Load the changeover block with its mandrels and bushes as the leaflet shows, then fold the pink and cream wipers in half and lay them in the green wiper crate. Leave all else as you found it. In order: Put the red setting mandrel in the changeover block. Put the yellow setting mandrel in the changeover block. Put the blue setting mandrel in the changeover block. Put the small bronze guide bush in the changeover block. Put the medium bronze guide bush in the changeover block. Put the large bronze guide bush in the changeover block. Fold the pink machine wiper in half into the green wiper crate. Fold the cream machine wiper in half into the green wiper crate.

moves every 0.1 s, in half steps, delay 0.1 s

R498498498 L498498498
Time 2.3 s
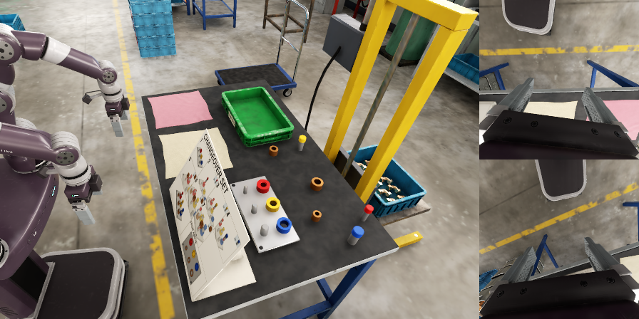C545 R401677377499600500487500599094e348585348 L393680475499600499488501599094e342587446

R498496500 L498496498
R498492500e500492500 L498490500e500492500
R500484498e502484500 L500482500e500484500
R500476498e502476500 L500476500e502476500
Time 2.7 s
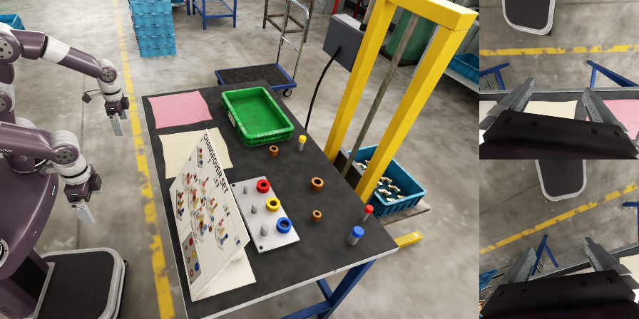C545 R401676377499600500487500599094e348584348 L393679475499600499488501599094e342586446

R498468500e500468500 L498468498e500468500
R498460500e500462500 L498460498e500462500
R498454498e498460498 L498454498e498458500
R498448498e496458498 L498450500e496458498
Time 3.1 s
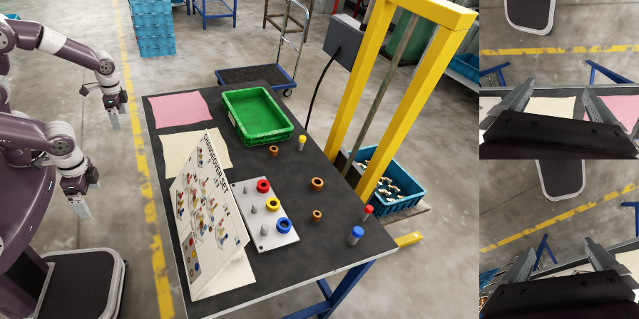C545 R401669377499600500487500599094e348577348 L393673475499600499488501599094e342579446

R498452498e498458498 L498452500e498460498
R498456500e500458500 L498454498e498458500
R498460500e500458500 L500458498e500458500
R500460498e500460500 L500460500e502458500
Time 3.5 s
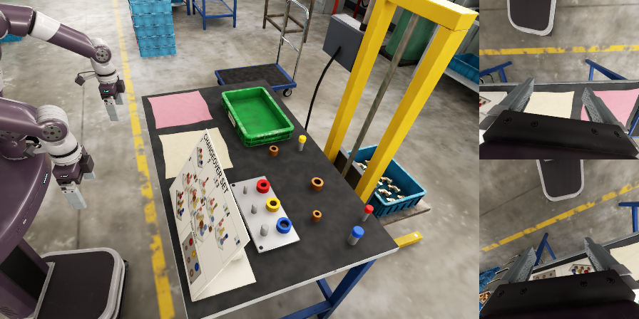C545 R401657377499600500488500599094e347568348 L393661475499600499488501599094e341570446

R500458498e500460500 L498458500e500460500
R498456500e500458500 L498456498e498460500
R498460500e500460500 L498458498e500458500
R498460498e500460500 L498458498e500458500
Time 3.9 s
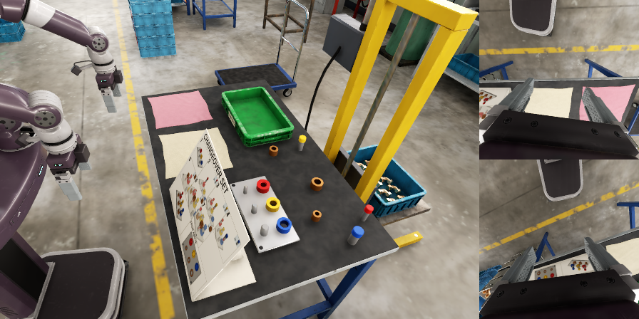C545 R401648378499600500487500599094e347559348 L393652475499600499488501599094e341561446

R498458498e500460500 L500460500e500460500
R498458498e500458500 L500458500e500460500
R500458500e500460500 L498458498e500458500
R498456500e500458500 L498456498e498458500
